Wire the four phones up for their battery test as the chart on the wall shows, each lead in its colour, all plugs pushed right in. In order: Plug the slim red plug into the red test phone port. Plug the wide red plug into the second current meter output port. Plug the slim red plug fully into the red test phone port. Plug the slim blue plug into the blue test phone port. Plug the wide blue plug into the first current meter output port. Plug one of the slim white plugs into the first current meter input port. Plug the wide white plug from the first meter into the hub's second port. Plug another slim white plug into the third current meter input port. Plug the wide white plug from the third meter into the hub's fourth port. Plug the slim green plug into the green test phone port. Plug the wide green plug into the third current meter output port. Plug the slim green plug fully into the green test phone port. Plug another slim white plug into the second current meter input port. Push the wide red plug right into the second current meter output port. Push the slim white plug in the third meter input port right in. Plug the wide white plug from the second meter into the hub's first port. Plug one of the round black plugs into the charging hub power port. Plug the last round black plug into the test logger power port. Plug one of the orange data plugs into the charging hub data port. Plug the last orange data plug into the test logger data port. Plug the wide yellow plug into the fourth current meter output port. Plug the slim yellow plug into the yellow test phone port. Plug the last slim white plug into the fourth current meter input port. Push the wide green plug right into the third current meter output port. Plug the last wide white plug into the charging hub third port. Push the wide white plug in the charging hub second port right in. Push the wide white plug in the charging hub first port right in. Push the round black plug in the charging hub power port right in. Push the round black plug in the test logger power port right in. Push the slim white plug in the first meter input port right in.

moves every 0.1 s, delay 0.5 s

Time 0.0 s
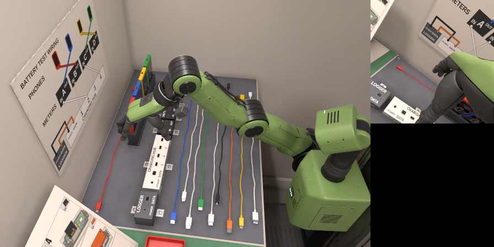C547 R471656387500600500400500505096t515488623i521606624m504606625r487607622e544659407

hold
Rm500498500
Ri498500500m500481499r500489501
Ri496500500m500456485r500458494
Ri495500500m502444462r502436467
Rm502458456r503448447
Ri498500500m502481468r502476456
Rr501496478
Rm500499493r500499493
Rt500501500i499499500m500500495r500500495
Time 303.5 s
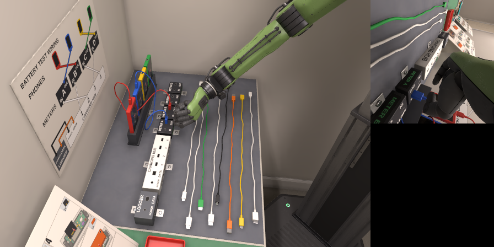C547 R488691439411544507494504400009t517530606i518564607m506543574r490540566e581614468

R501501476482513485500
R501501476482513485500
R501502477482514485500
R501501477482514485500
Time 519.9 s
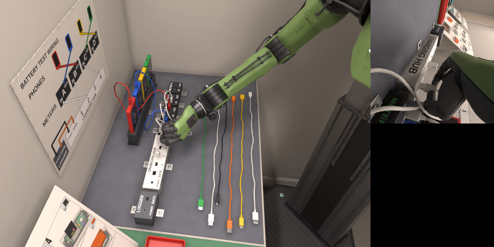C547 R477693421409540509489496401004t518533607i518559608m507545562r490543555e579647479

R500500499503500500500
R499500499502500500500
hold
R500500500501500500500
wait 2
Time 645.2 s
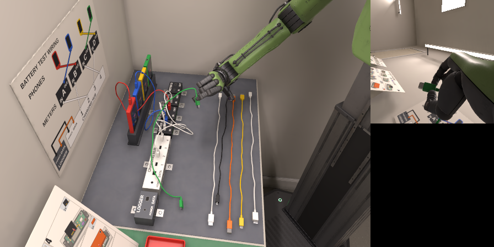C547 R505657426419513442531425441003t518534606i519559609m506544563r490542556e587622486

R496523536516510502500
R493531529516513498500
R490536522515515494500
R488537518514515492500
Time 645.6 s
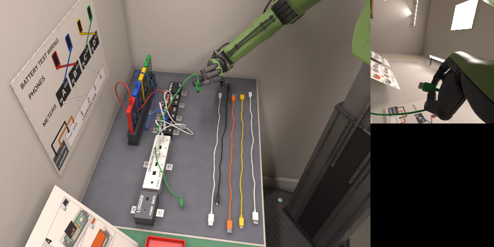C547 R506659446418504443545442432003t518534606i519559609m506544563r490542556e581617491

R486535518515514491500
R484532521516514491500
R483528524515513491500
R486520520512510493500
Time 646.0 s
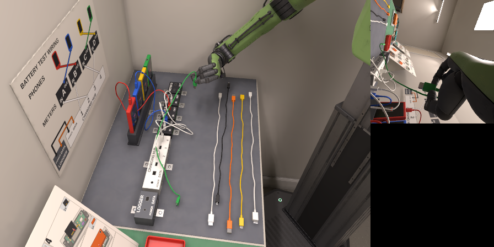C547 R504670461411515457534460415003t518534606i519559609m506544563r490542556e580614493

R491512514509506496500
R495505507505503498500
hold
hold
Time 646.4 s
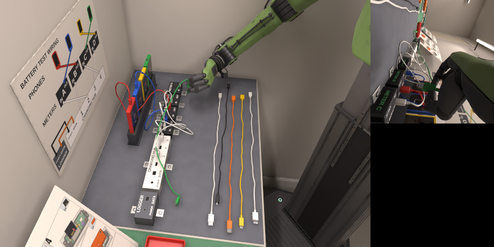C547 R497684471407533482511477403003t518534606i519559609m506544563r490542556e581615492

hold
R500500500
hold
hold
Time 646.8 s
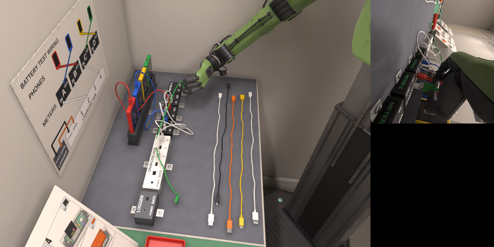C547 R494689477408539493502487401003t518534606i519559609m506544563r490542556e580615492

hold
R494505500502503501500
R489510500503506501500t503519490i504480486m500501499r500501499
R488510500503506501500
R489508500502505501500t503519489
R490504500501504501500
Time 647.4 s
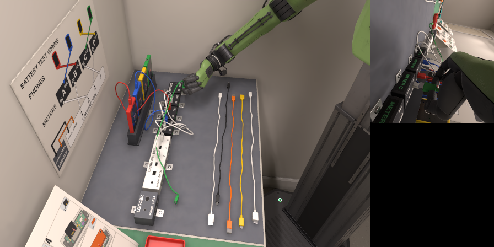C547 R494689477408539493502488401003t518534606i519559609m506544563r490542556e580615492

R490502501500503501500
R490501501501503501500
R490501501501503500500
R492500501500502500500
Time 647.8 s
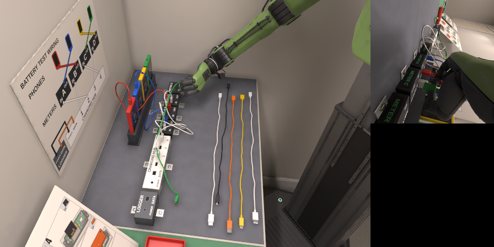C547 R490692477408538500496491401003t518534606i518558608m506545563r490543556e578618489

R495500500
R497500500500501500500
hold
hold
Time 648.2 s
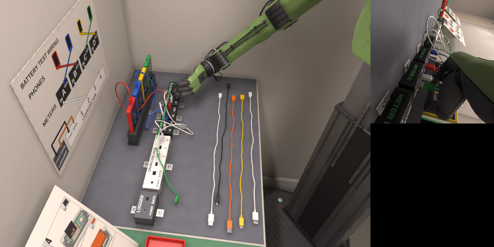C547 R486693478407537505491492401003t518534606i518558608m506545563r490543555e576620487

hold
R500500500499499502500
R501500500498499504500
R501501501498500504500
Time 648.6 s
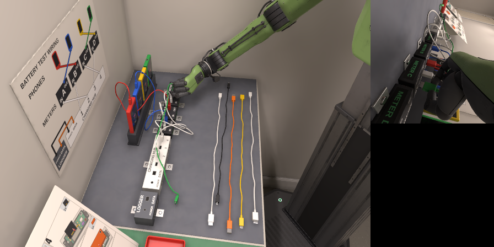C547 R484693478407537508489492401003t518534606i518558608m506545563r490543555e575620486

R499501502498501503500
R499501501
R500501500
hold
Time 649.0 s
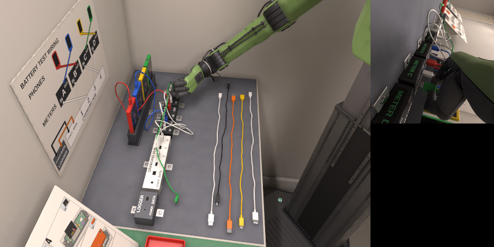C547 R484693478407536507489491401003t518534606i518558608m506545563r490543555e574621485

hold
hold
hold
R500500501
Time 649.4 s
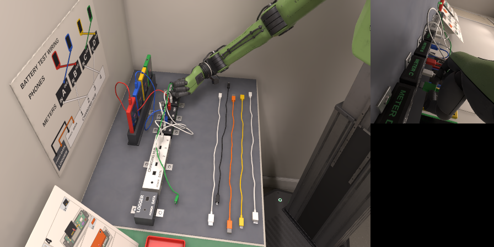C547 R483693479405532507489488401003t518534606i518558608m506545563r490543555e573623482

R500501501
R499501500500501500500
R499501499
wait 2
R501501500
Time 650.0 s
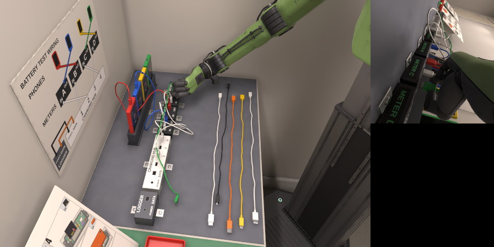C547 R484694479406532507489488401003t518534606i518558608m506545563r490543555e573623482

R502501501
R501500501500500499500t502520488i504481488
hold
R500501500
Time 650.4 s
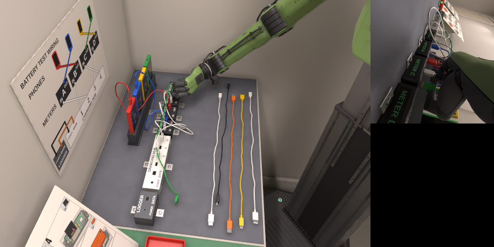C547 R483694479406532508488488401003t518534606i518558608m506545563r490543555e572623482

R500501499501500500500
R500502500
R500502500501501499500
hold
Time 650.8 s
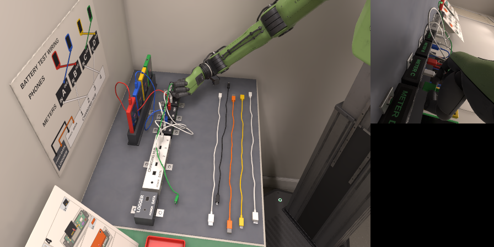C547 R484694479406532508488488401003t518534606i518558608m506545563r490543555e573623482

hold
R500501501500500500500
R500500500
hold
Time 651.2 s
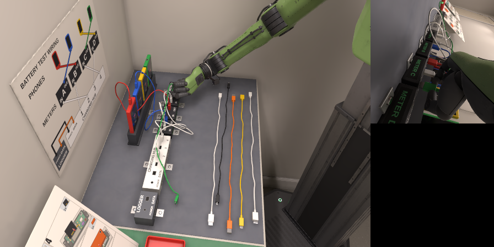C547 R484694479406533508488489401003t517534606i518558608m506545563r490543555e573623482

R500501499
hold
R499501499
hold
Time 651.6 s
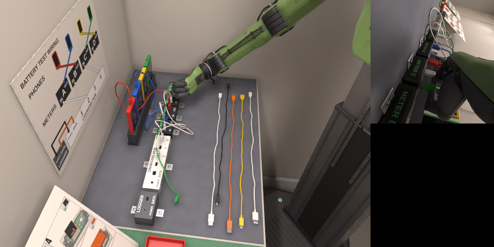C547 R484694479406533508487489401003t517534606i518558608m506545563r490543555e573623482

R499502500
R500502500500501499500
R501502500
R501503500
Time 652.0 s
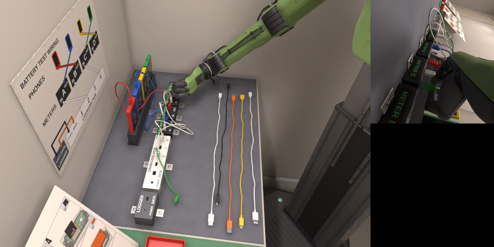C547 R484694479406533508487489401003t517534606i518558608m506545563r490543555e573623482

hold
R500503500
R499503500501501499500
hold
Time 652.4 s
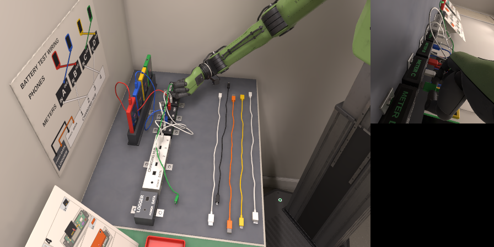C547 R484695479406534509487489401003t517534606i518558608m506545563r490543555e573623482

hold
R500502501498501498500
R500501501496501497500
R500501501496501496500
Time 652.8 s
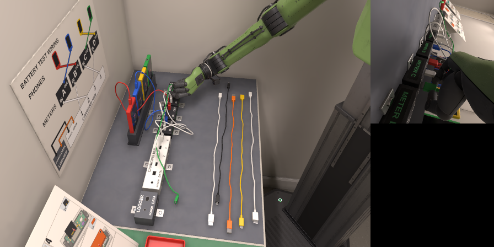C547 R484695479406534509487489401003t517534606i518558608m506545563r490543555e573623482

R500501502496501496500
R500501502495502497500
R501502502495502497500
hold
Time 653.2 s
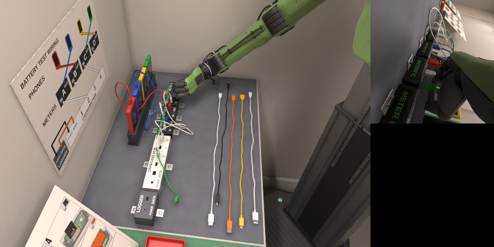C547 R484695479407535509486488402003t517534606i518558608m506545563r490543555e573623483

R502503501
R501504501500501500500
hold
R501504501
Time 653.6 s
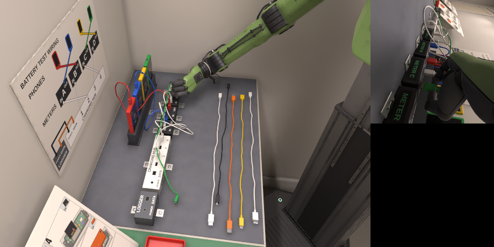C547 R483695479409541508484482403003t517534606i518559608m506545563r490543555e573622483

R502505501
hold
hold
hold
